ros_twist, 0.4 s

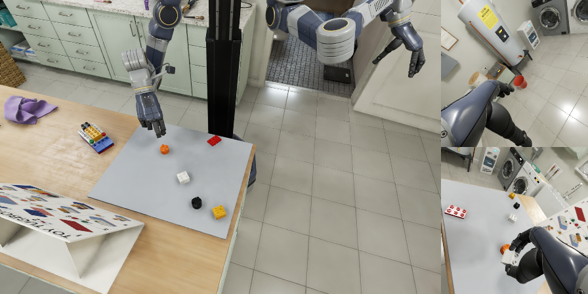R 412 -213 86, 0 0 -100, 92 40 0, 26, tips 15 25 124, 23 66 125, 6 66 125, -10 42 56, -22 41 51. L 242 590 260, 0 0 -100, -62 -78 0, 96, tips 15 12 123, 21 -106 124, 4 -106 125, -13 -107 122, -28 -104 102. Base. Camera 1008 10 702, -65 0 -76, -3 100 2

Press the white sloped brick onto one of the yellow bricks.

right_twist: {linear: {x: 0.000, y: -0.161, z: -0.002}, angular: {x: 0.02, y: -0.01, z: -0.72}}
right_gripper: {position: 0.011}
right_thumb: {thumb_x: 0.000, thumb_y: 0.000, thumb_z: 0.000}
right_index: {index_x: 0.000, index_y: 0.000, index_z: 0.000}
right_middle: {middle_x: 0.000, middle_y: 0.000, middle_z: 0.000}
right_ring: {ring_x: 0.000, ring_y: 0.000, ring_z: 0.000}
right_little: {little_x: 0.000, little_y: 0.000, little_z: 0.000}
left_twist: {linear: {x: 0.000, y: 0.000, z: 0.000}, angular: {x: 0.00, y: 0.00, z: 0.00}}
left_gripper: {position: 0.096}
left_thumb: {thumb_x: 0.000, thumb_y: 0.000, thumb_z: 0.000}
left_index: {index_x: 0.000, index_y: 0.000, index_z: 0.000}
left_middle: {middle_x: 0.000, middle_y: 0.000, middle_z: 0.000}
left_ring: {ring_x: 0.000, ring_y: 0.000, ring_z: 0.000}
left_little: {little_x: 0.000, little_y: 0.000, little_z: 0.000}
cmd_vel: {linear: {x: 0.000, y: 0.000}, angular: {z: 0.000}}
